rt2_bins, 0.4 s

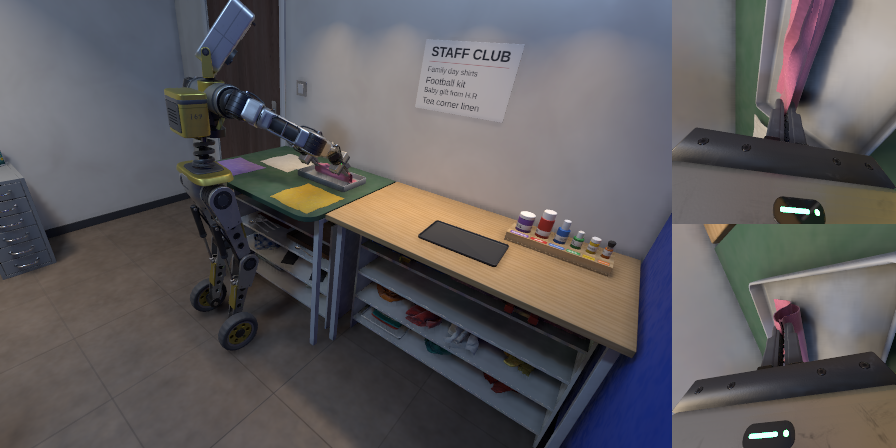R 613 -239 865, 69 9 -72, -71 -10 -70, 4. L 584 -30 864, 70 9 -71, -71 -9 -70, 3. Base. Camera -572 -1420 1451, 61 64 -47, 74 -67 6

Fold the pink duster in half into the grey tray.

0 107 125 111 128 127 128 243 107 125 111 130 127 128 243 128 128 128
